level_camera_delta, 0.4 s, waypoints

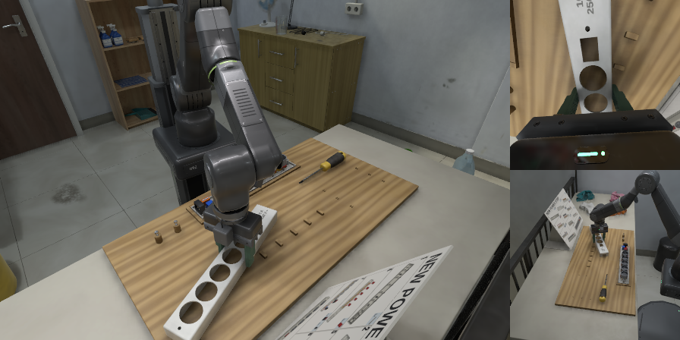R -59 518 418, -1 100 0, 88 0 -48, 58. Base. Camera 556, -2 58 82, 100 3 0

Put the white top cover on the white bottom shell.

R500490500500501500490 B500500500
